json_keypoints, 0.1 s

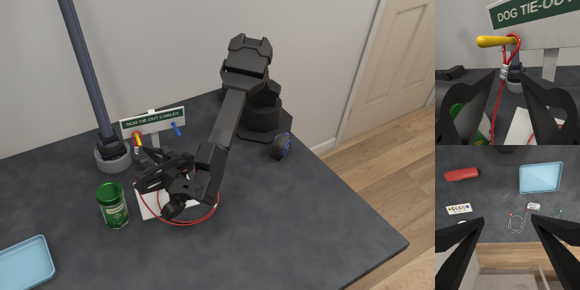R 301 -470 320, -4 -1 -100, -1 100 -1, 66. L 177 33 168, -95 -30 -11, -27 93 -24, 35. Camera 786 -118 774, -62 37 -69, 50 87 1
{"right": {"points": [305.7, -468.6, 439.7, 301.8, -513.2, 320.3, 300.6, -427.2, 319.2]}, "left": {"points": [291.2, 68.6, 181.1, 170.2, 58.3, 161.0, 184.8, 7.1, 174.3]}}

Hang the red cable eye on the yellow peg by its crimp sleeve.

{"right": {"points": [305.6, -468.7, 439.8, 301.7, -513.2, 320.4, 300.5, -427.2, 319.3]}, "left": {"points": [291.2, 68.6, 181.1, 167.9, 66.5, 158.9, 187.1, -1.1, 176.5]}}
